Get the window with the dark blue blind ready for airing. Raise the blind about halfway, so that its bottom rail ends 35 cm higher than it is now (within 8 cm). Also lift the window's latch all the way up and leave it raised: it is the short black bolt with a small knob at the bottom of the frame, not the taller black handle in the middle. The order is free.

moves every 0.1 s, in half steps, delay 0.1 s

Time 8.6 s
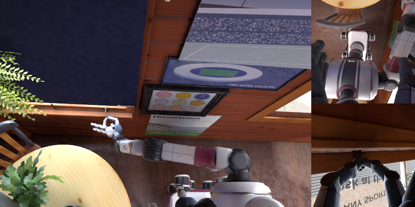C569 R471860357459547579411500454000t500491645i523597634m500505647r477597634e532764294 L540691234500600500502500600126t500576645i523426647m500426647r477426647e573673173

R497502507i500496503r500496503
Rt500503498i500497502r500497502
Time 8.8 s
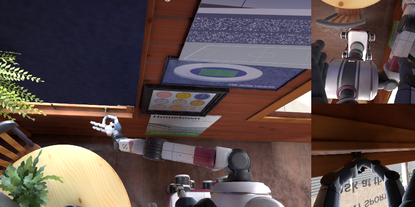C569 R470861359459547579411500454000t500491645i523595635m500505647r477595635e532766295 L540691234500600500502500600126t500576645i523426647m500426647r477426647e573673173

hold
Ri500498501r500498501
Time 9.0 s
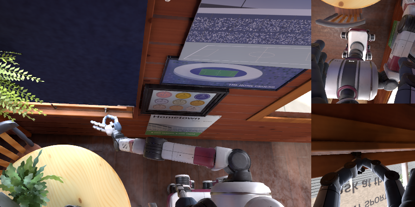C569 R470861359459547578411500454000t500491645i523592637m500505647r477592637e532766295 L540691234500600500502500600126t500576645i523426647m500426647r477426647e573673173

R497500507i500498501r500498501
R495500518t500502499m500496498
R495500522
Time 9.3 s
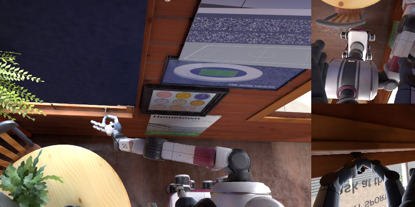C569 R469861360459547578411500454000t500490645i523591638m500505647r477591638e533767296 L540691234500600500502500600126t500576645i523426647m500426647r477426647e573673173

R494500520
R495496515
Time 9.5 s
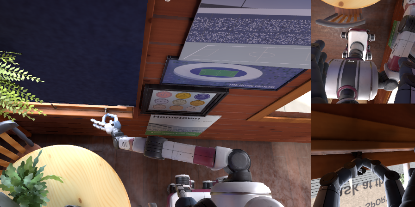C569 R469861363459547578411500454000t500490645i523590638m500504647r477590638e533768298 L540691234500600500502500600126t500576645i523426647m500426647r477426647e573673173

R498492508
R498486504
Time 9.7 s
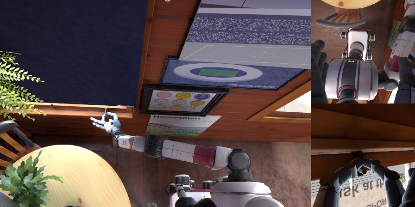C569 R468860364459547578411500454000t500490645i523590638m500504647r477590638e533768298 L540691234500600500502500600126t500576645i523426647m500426647r477426647e573673173

R498484501
R500482500
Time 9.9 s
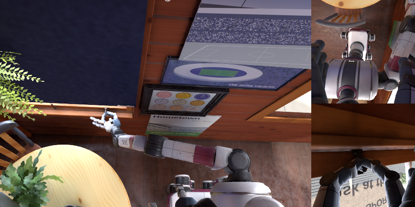C569 R468859364459547578411500454000t500490645i523590638m500504647r477590638e533767298 L540691234500600500502500600126t500576645i523426647m500426647r477426647e573673173

R500478500t500509496i500501499m500486493r500501499
R500474500t500519490i500500501m500470481r500500501
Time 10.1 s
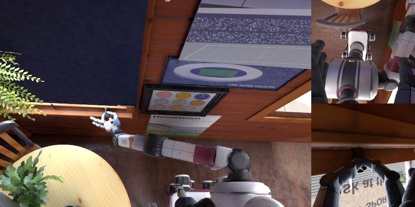C569 R468858364459547578411500454000t500490645i523590638m500505647r477590638e533765298 L540692234500600500502500600126t500576645i523426647m500426647r477426647e573673173

R500476500t500528482i500496502m500458466r500496502
R502474499t500528481i500493504m500457464r500493504
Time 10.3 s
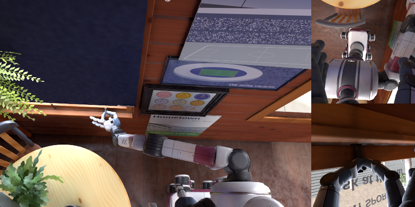C569 R468855364459547578411500454000t500492644i523592638m500504647r477592638e532762298 L540691234500600500502500600126t500576645i523426647m500426647r477426647e573673173

R502476499i500496503r500496503
R502482499t500527483i500493504m500456465r500493504
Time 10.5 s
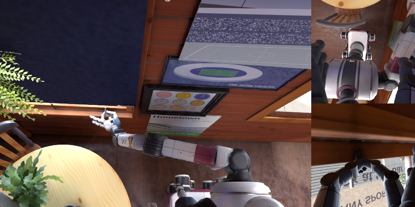C569 R468854364459547578411500454000t500493643i523587640m500504646r477587640e532760298 L540691234500600500502500600126t500576645i523426647m500426647r477426647e573673173

Ri500495503m500456464r500495503
Ri500499500r500499500
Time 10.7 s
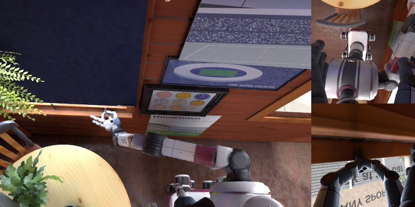C569 R468854364459548578411500454000t500494643i523586642m500504647r477586642e532759298 L540692234500600500502500600126t500576645i523426647m500426647r477426647e573673173

Ri500499500r500499500
Ri500499500r500499500
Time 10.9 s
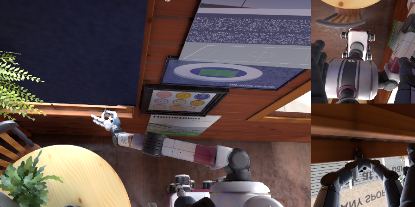C569 R468853364459548578411500454000t500493643i523583643m500504647r477583643e532759298 L540691234500600500502500600126t500576645i523426647m500426647r477426647e574673174

R501494497t500523486i500501500m500461470r500501500
R502504492t500510494i500510494m500480486r500510494
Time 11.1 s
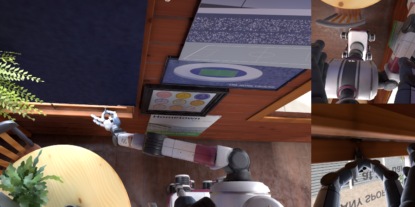C569 R468853365459547578411500454000t500493643i523582643m500504647r477582643e532759298 L540691234500600500502500600126t500576645i523426647m500426647r477426647e574673174

R504508481t500494501i500513492m500504498r500513492
R506510468t500490502i500513491m500512500r500513491
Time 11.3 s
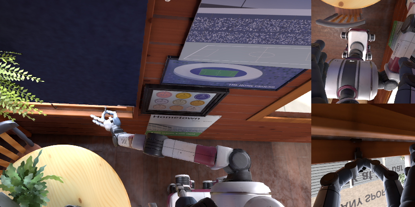C569 R468854364459546579411500454000t500492644i523587641m500504647r477587641e532761298 L540691234500600500502500600126t500576645i523426647m500426647r477426647e574673173

R512502459503500501500t500491501i500512491r500512491
R516492461504500502500i500509492r500509492
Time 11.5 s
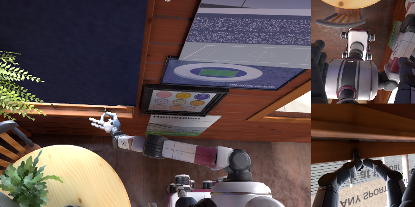C569 R469853359459545579411500454008t500486645i523597634m500512646r477597634e531760295 L540691234500600500502500600126t500576645i523426647m500426647r477426647e573673173

R515472471506500501500i500506495r500506495
R514452484506502501500
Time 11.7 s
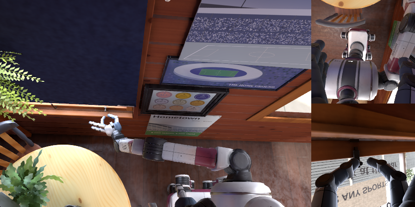C569 R470852357458544580411499454014t500483645i523600631m500515647r477600631e531758293 L540692234500600500502500600126t500576645i523426647m500426647r477426647e573673173

R509438496512502507500
R505428508521504510500
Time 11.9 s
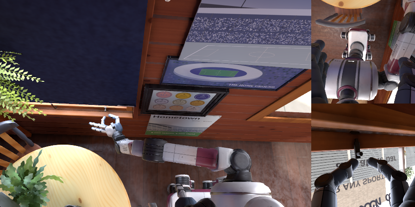C569 R471846355458541581411499454015t500483645i523603629m500515647r477603629e530753291 L540691234500600500502500600126t500576645i523426647m500426647r477426647e573673173

R502422518526504512500
R501418523526504512500
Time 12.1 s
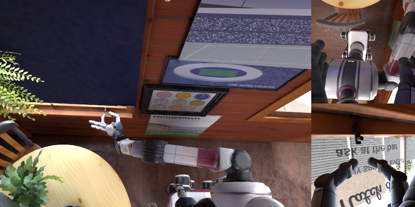C569 R472835357457529585411500455015t500482645i523603629m500516647r477603629e529748288 L540692234500600500502500600126t500576645i523426647m500426647r477426647e573673173

R501414523526504512500
R502414518525504513500
